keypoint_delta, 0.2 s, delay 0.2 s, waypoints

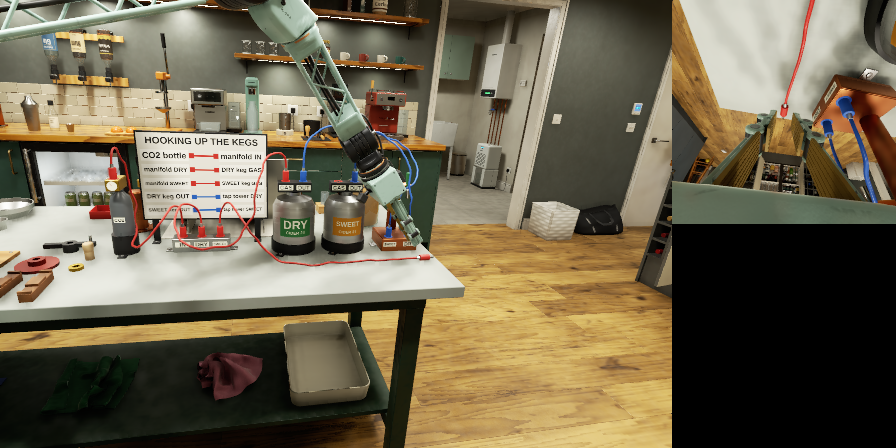R 254 409 1109, 55 82 15, -25 -1 97, 30. Camera 497, 2 33 94, 100 -5 0

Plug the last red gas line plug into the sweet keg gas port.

R510516504500500499501500499
